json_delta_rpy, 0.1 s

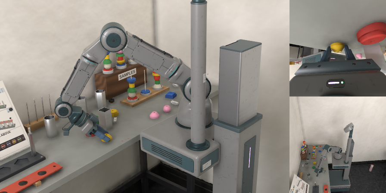R 318 277 19, -37 -60 -71, 85 -53 1, 44. Base. Camera -842 1127 789, 67 -63 -39, -70 -71 -5

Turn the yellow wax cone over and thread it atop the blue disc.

{"arm": {"position": {"x": -0.2, "y": -2.7, "z": 8.6}, "rotation": {"roll": 0.4, "pitch": 0.1, "yaw": 0.5}, "grip": 0.31}}
